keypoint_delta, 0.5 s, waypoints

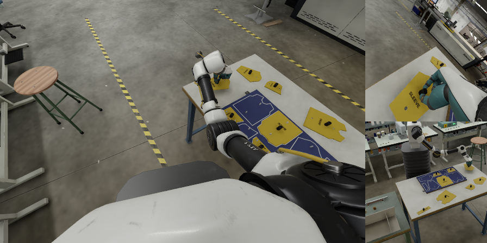R 199 581 592, 3 100 3, 69 -4 72, 4, tips 15 33 124, 16 58 125, 6 44 69, -10 40 61, -21 40 55. Base. Camera 1489, 0 87 49, 100 0 0

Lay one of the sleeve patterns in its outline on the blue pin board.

R500479499503500504497500497t501511497i502489496m500500495r500501496l500501497 B500500500
